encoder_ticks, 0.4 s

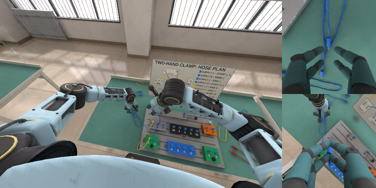R joints 55 28 -67 126 56 -98 128, 372 -11 310, 19 20 -96, 72 -70 0, 0, tips 19 -2 130, 19 6 132, -19 6 131, -19 -5 132. L joints 63 27 -106 71 73 -56 8, 473 158 43, 0 0 -100, -72 70 0, 22, tips 18 19 131, 19 -19 131, -19 -19 131, -19 19 131. Torso joints 886. Base. Camera 127 14 765, 58 11 -81, 18 -98 0
2671,2368,1288,3478,2684,932,3509,0,19,-2,130,19,6,132,-19,6,131,-19,-5,132,2765,2356,842,2850,2884,1409,2139,22,18,19,131,19,-19,131,-19,-19,131,-19,19,131,886,0,0,2048

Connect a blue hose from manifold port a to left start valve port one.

2671,2368,1288,3477,2684,932,3509,0,19,29,105,19,-40,87,-19,-39,88,-19,41,86,2730,2323,844,2784,2884,1435,2117,22,18,19,131,19,-19,131,-19,-20,131,-19,19,131,886,0,0,2048
